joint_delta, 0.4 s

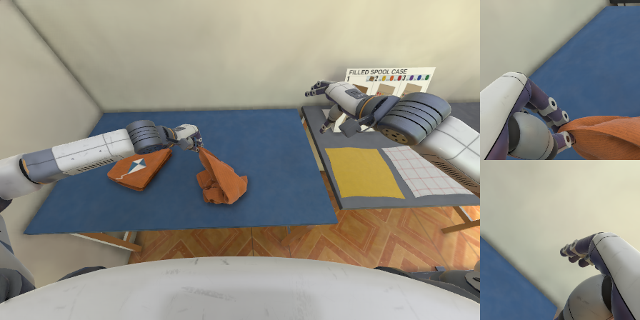R joints 36 70 -30 134 43 -52 42, 527 -226 352, 47 17 -87, 81 30 50, 96, tips 15 -12 123, 21 106 124, 4 106 125, -13 107 122, -28 104 102. L joints 63 60 -80 118 43 -45 55, 532 156 181, 9 -21 -97, -93 34 -16, 0, tips 15 -36 125, 21 -50 126, 7 -48 126, -12 -47 122, -28 -87 110. Torso joints 749. Base. Head 0 54. Camera 123 0 670, 58 0 -81, 0 -100 0

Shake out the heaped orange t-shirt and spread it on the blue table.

Rt500500500i500500500r500500500l500500500 L522508521521522499489500t504465482i498521490m498510495r500499500l500498499 B500500500 E501500
